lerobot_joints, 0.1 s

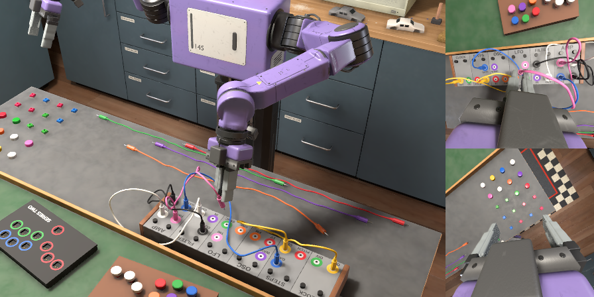R joints 67 117 136 128 65 101 -169, 355 -478 250, 39 -18 -90, -43 -90 0, 94. L joints 122 45 55 87 -64 -76 41, 629 293 163, 41 8 -91, -27 -94 -20, 10. Torso joints 729. Base. Camera 1394 691 972, -70 -37 -62, -46 89 0
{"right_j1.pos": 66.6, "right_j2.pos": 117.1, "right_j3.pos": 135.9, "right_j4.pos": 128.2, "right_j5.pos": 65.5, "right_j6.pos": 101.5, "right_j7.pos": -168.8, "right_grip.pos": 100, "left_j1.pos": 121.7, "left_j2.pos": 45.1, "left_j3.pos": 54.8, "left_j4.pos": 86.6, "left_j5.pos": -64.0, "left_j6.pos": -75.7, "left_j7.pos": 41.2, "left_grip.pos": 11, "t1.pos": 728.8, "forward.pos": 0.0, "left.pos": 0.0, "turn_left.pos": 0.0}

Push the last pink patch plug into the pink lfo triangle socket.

{"right_j1.pos": 66.6, "right_j2.pos": 117.1, "right_j3.pos": 135.9, "right_j4.pos": 128.2, "right_j5.pos": 65.5, "right_j6.pos": 101.4, "right_j7.pos": -168.8, "right_grip.pos": 100, "left_j1.pos": 117.4, "left_j2.pos": 48.6, "left_j3.pos": 53.0, "left_j4.pos": 91.7, "left_j5.pos": -77.9, "left_j6.pos": -60.3, "left_j7.pos": 52.5, "left_grip.pos": 0, "t1.pos": 728.9, "forward.pos": 0.1, "left.pos": 0.0, "turn_left.pos": 0.0}
